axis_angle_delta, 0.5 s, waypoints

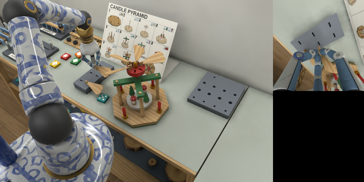R 488 325 111, 1 3 -100, 47 -88 -2, 2, tips 0 -8 145, 10 6 146, -7 1 146. Base. Camera -89 -444 879, 52 46 -72, 60 -80 -8

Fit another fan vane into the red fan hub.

position: 0.0 -1.5 12.2; rotation: 0.22 0.98 0.01 0.7; gripper: 0.0; thumb: 0.0 1.1 -0.6; index: -1.6 -1.0 -1.0; middle: 1.5 -0.6 -1.0
base: 0.0 0.0 0.0
